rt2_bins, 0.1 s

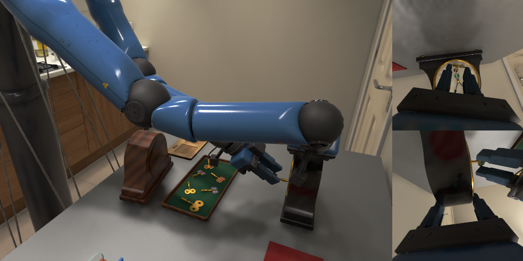R 712 -217 154, 26 72 -64, -94 34 0, 67. L 641 -198 73, 77 -1 -64, 29 89 34, 28. Base. Camera 471 -820 493, -5 90 -44, 100 5 0

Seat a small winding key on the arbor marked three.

0 128 128 128 128 128 128 99 129 128 128 129 127 129 204 128 128 128
